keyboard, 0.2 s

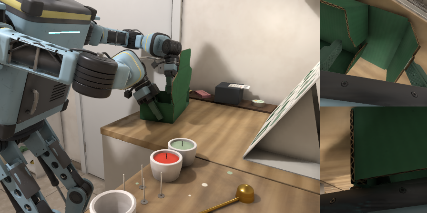R 5 310 870, 53 83 -19, 34 0 94, 9. L 64 278 1099, 5 93 -36, 33 33 89, 110. Base. Camera 1185, 0 30 95, 100 -1 0

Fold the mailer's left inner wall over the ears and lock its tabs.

R> x2 L> a1 f17 s6
